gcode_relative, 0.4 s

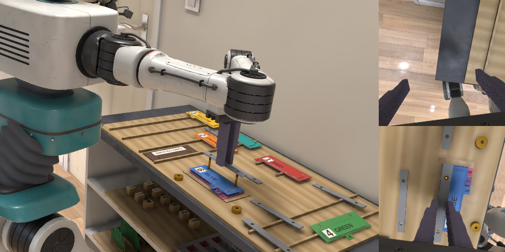R 314 -376 874, 0 0 -100, -96 28 0, 17. L 410 180 953, 0 0 -100, 0 -100 0, 128. Base. Camera -705 -971 1399, 76 54 -35, 61 -79 11

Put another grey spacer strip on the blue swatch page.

T1 G91 G1 X0.3 Y0.1 Z-8.3 A0.0 B0.0 C0.0 S9.5
